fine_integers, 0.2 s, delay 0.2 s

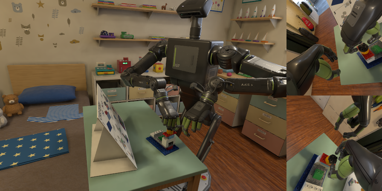R 376 142 121, 1 -1 -100, 22 98 -1, 21, tips 16 22 107, 17 72 108, 6 43 72, -10 41 63, -21 39 57. L 374 252 158, -1 0 -100, -99 15 1, 30, tips 15 -24 124, 23 -69 125, 7 -70 126, -10 -40 66, -22 -39 59. Base. Camera 977 558 553, -66 -67 -35, -72 69 4
37593,14160,12079,3430,31150,-183,2070,1617,2171,10695,1675,7167,10761,603,4315,7207,-989,4065,6276,-2134,3914,5673,37435,25157,15776,20474,-23788,-119,3050,1488,-2382,12448,2328,-6897,12506,667,-6966,12553,-981,-4031,6598,-2161,-3944,5930,0,0,0

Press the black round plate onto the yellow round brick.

37597,14228,12764,3425,31159,-64,2095,1632,2182,10695,1627,7087,10746,603,4382,7372,-989,4021,6501,-2154,3889,5973,37433,25170,15768,20483,-23799,-130,3046,1449,-2372,12457,2326,-6902,12504,665,-6971,12550,-984,-3982,6569,-2154,-3877,5850,-3,-10,-2
